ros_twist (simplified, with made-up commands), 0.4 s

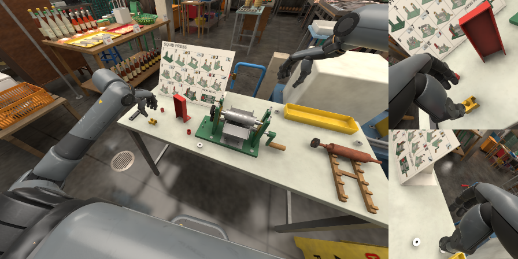R 691 -228 1039, 0 0 -100, 82 57 1, 52, tips 17 12 123, 27 81 125, 6 81 125, -16 81 121. L 523 340 894, 0 0 -100, -99 17 0, 39, tips 17 -19 123, 26 -74 125, 6 -75 124, -15 -75 121. Base. Head 14 50. Camera 125 19 1310, 62 16 -77, 25 -97 0

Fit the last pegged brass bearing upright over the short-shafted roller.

right_twist: {linear: {x: 0.000, y: 0.000, z: 0.000}, angular: {x: 0.00, y: 0.00, z: 0.00}}
right_gripper: {position: 0.053}
right_thumb: {thumb_x: 0.000, thumb_y: 0.000, thumb_z: 0.000}
right_index: {index_x: 0.000, index_y: 0.000, index_z: 0.000}
right_middle: {middle_x: 0.000, middle_y: 0.000, middle_z: 0.000}
right_ring: {ring_x: 0.000, ring_y: 0.000, ring_z: 0.000}
left_twist: {linear: {x: 0.001, y: 0.000, z: -0.038}, angular: {x: 0.00, y: 0.00, z: 0.05}}
left_gripper: {position: 0.039}
left_thumb: {thumb_x: 0.000, thumb_y: 0.000, thumb_z: 0.000}
left_index: {index_x: 0.000, index_y: 0.000, index_z: 0.000}
left_middle: {middle_x: 0.000, middle_y: 0.000, middle_z: 0.000}
left_ring: {ring_x: 0.000, ring_y: 0.000, ring_z: 0.000}
cmd_vel: {linear: {x: 0.000, y: 0.000}, angular: {z: 0.000}}
head: {pan: 0.00, tilt: 0.00}
